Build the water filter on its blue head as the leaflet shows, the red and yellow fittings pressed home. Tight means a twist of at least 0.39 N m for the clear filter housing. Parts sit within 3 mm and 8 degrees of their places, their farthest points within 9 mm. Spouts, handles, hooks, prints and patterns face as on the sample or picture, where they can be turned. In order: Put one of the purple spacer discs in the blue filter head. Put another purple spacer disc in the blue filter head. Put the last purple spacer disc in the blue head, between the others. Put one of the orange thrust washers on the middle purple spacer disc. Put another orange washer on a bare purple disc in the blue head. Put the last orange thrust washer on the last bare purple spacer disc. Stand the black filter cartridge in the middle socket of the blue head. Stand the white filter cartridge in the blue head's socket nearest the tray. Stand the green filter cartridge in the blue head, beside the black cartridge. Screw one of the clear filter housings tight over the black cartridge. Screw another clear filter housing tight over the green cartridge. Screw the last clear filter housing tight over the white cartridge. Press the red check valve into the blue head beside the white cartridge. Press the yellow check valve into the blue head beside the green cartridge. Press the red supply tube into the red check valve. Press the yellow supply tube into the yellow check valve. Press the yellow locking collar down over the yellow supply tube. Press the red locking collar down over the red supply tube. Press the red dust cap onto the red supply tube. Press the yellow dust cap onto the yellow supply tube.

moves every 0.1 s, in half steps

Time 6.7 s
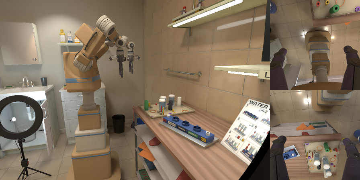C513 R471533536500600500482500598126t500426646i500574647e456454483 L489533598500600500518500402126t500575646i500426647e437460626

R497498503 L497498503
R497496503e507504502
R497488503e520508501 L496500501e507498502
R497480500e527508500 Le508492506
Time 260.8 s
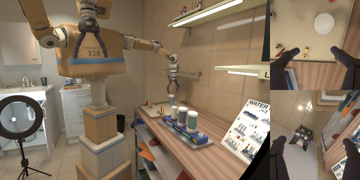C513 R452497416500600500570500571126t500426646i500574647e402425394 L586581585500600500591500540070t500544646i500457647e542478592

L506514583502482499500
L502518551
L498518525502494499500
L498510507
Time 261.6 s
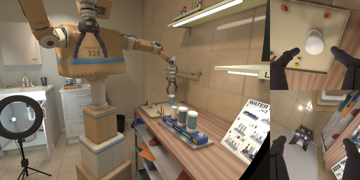C513 R452497416500600500570500571126t500426646i500574647e402425394 L587585597500600500587500549070t500544646i500457647e543480591

L497506500
L497516497499500498500
L496526498
L493532498
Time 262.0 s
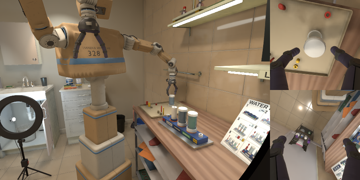C513 R452497416500600500570500571126t500426646i500574647e402425394 L587590597500600500587500549070t500544646i500457647e543482589

L496526498
L497518500
L497508500500500500500
hold
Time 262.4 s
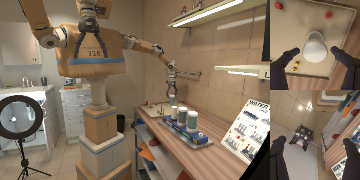C513 R452497416500600500570500571126t500426646i500574647e402425394 L587594597500600500587500549070t500544646i500457647e544486587

hold
Lt500495500i500505500
hold
Lt500495500i500505500
Lt500495500i500505500
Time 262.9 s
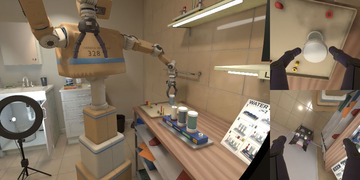C513 R452497416500600500570500571126t500426646i500574647e402425394 L587594597500600500587500549062t500539646i500461647e544486587

Lt500495500i500505500
Lt500495500i500505500
Lt500495500i500505500
Lt500501500i500505500
Lt500494499i500510498
Lt500481495i500528491
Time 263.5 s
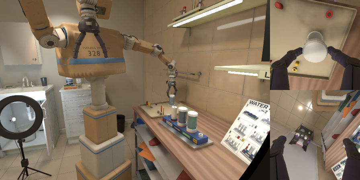C513 R452497416500600500570500571126t500426646i500574647e402425394 L587594597500600500587500549052t500535646i500467647e544486587

Lt500468489i500543482
Lt500465487i500546478
L497494500t500465487i500547478
L497488500
L497480500
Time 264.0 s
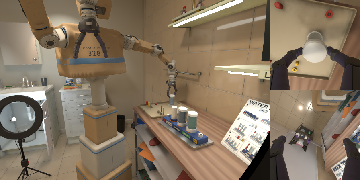C513 R452497416500600500570500571126t500426646i500574647e402425394 L587594597500600500587500549048t500532645i500468646e544486587

L497470500
L494462500
L496462501
L496472501
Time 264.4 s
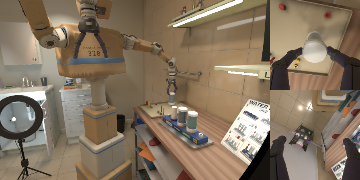C513 R452497416500600500570500571126t500426646i500574647e402425394 L587588597500600500587500549048t500532645i500468646e543482590

hold
hold
hold
hold
L496494498
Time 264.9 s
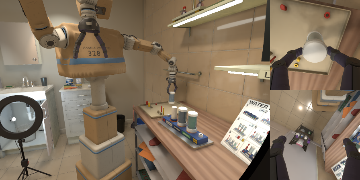C513 R452497416500600500570500571126t500426646i500574647e402425394 L587586597500600500587500549048t500532645i500468646e543481591

L497494497
hold
hold
hold
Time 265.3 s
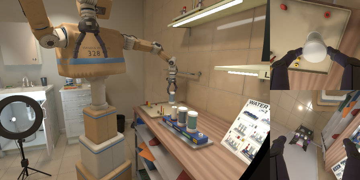C513 R452497416500600500570500571126t500426646i500574647e402425394 L587586597500600500587500549048t500532645i500468646e543481590

L495484494500498500500
L493472483500496500500
L487460458500490500500
L482454431500482500500
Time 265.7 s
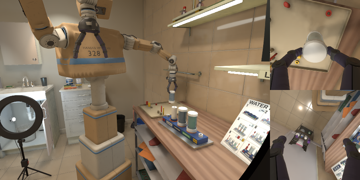C513 R452497417500600500570500571126t500426646i500574647e402425394 L586582593500600500586500551048t500532645i500468646e542478593

L478454408500478500500
L475458399500476500500
L476460394498476501500
L474462392498474501500
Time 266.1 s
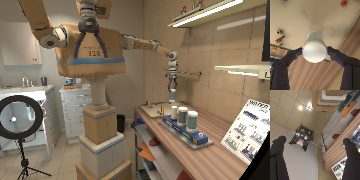C513 R452497416500600500570500571126t500426646i500574647e402425394 L582574573500600500576500565048t500532645i500468646e541476594

L476466394498474501500
L474466395498474501500
L473464391498474501500e533500455
L474464392500474500500e535496446
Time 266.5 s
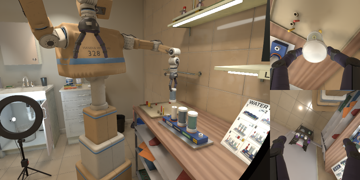C513 R452497416500600500570500571126t500426646i500574647e402425394 L578568551500600500563500578048t500532645i500468646e545476588

L476464394500474500500
L473466393498474501500
L473464391498474501500e535490424
Re504502502 L473464391498474501500e534476412
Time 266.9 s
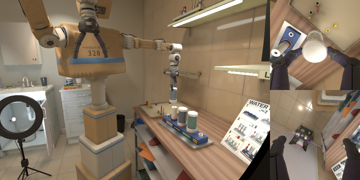C513 R452497416500600500570500571126t500426646i500574647e402425393 L573561529500600500548500588048t500532645i500468646e552475575

Re503502500 L474462392500474500500e530462404
L476464394500474500500e521460399
L474466392500474500500e515456396
L474470398498476501500e505454400
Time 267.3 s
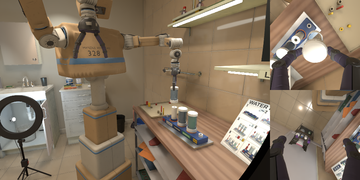C513 R452497416500600500570500571126t500426646i500574647e402425394 L569555507500600500531500595048t500532645i500468646e557467555

L476476406498478501500e499464408
L481486421500480500500e494476417
L486502448500488500500e495492443
L493512477499494498500e496500469
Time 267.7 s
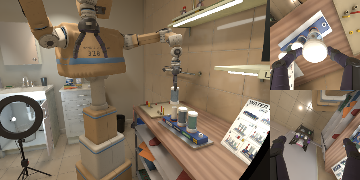C513 R452497416500600500570500571126t500426646i500574647e402425394 L565553490500600500518500598048t500532645i500468646e556461539

L496510495e499504490
L496502501
hold
hold
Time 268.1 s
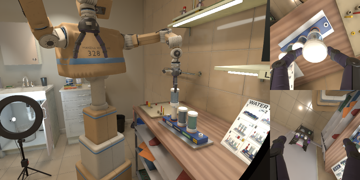C513 R452497416500600500570500571126t500426646i500574647e402425394 L565555490501600500517500598048t500532645i500468646e556462538

L498502501
L501508502501500502500
L500514503
L498516501
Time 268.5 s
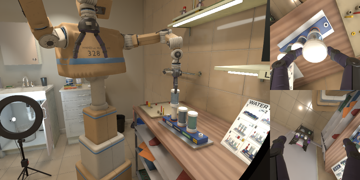C513 R452497416500600500570500571126t500426646i500574647e402425394 L566557490500600500517500598048t500532645i500468646e556463537

L497518500
L497520500
L496524501
L496528501
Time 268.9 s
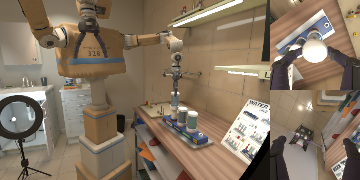C513 R452497416500600500570500571126t500426646i500574647e402425394 L566562490500600500517500598048t500532645i500468646e556466536

L496532501
L498530501
L498530501
L496530501
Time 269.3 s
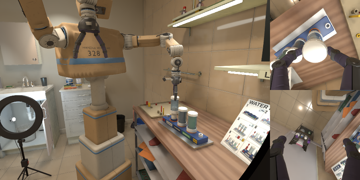C513 R452497416500600500570500571126t500426646i500574647e402425394 L566569490500600500517500598048t500532645i500468646e556471535

L496530501
L496530501
L497528500
L497526500
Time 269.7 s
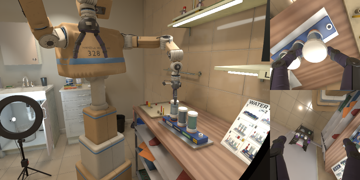C513 R452497416500600500570500571126t500426646i500574647e402425394 L565576490500600500517500598048t500532645i500468646e556475533

L497520500
L496512501
L497504503
L498498501
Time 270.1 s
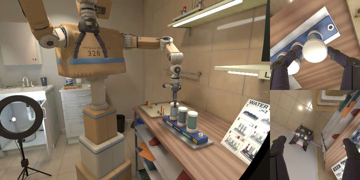C513 R452497416500600500570500571126t500426646i500574647e402425394 L565580490500600500517500598048t500532645i500468646e556477533

hold
hold
L498496501500530500500
L498496501500562500500e497484487
L498496501499590498500
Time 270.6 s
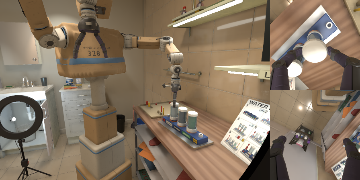C513 R452497416500600500570500571126t500426646i500574647e402425394 L565580490500600500537500593048t500532645i500468646e556476532

L498496501499602498500e499494493
L498496501500608500500
L498496501500610500500e499500493
L498496501500610500500e500506494
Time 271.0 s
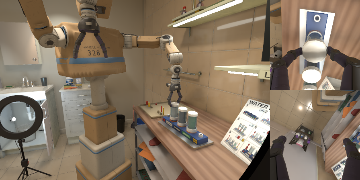C513 R452497416500600500570500571126t500426646i500574647e402425393 L566580490500600500590500543048t500532645i500467646e556475531

L497496500500608500500
L497496500500612500500e498502494
L497496500499610498500e500504497
L499496498500610500500
